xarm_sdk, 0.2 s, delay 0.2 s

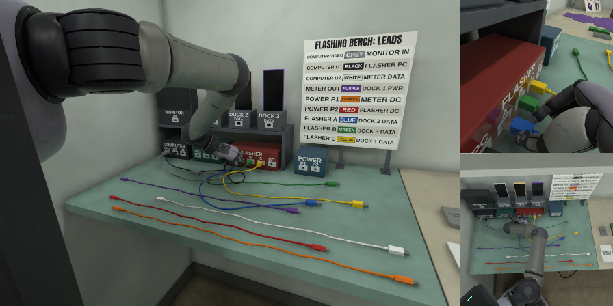R 515 -414 34, 51 -38 -77, -58 -81 1, 3, tips 13 29 105, 13 51 106, 6 38 53, -8 36 47. Base. Camera -330 -268 362, 94 -13 -33, -16 -99 -5
arm.set_servo_cartesian([514.6, -413.7, 33.8, 179.2, -39.5, -35.2])
arm.set_gripper_position(30)
arm.move_thumb(12.8, 28.8, 104.8)
arm.move_index(12.9, 50.8, 106.1)
arm.move_middle(5.5, 37.7, 52.9)
arm.move_ring(-8.3, 35.8, 46.9)
base.move(0.0, 0.0, 0.0)

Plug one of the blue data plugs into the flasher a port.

arm.set_servo_cartesian([516.7, -414.5, 33.7, 179.2, -39.6, -35.1])
arm.set_gripper_position(0)
arm.move_thumb(17.1, 52.1, 94.8)
arm.move_index(17.7, 26.9, 95.5)
arm.move_middle(5.5, 37.2, 53.1)
arm.move_ring(-8.3, 35.9, 46.9)
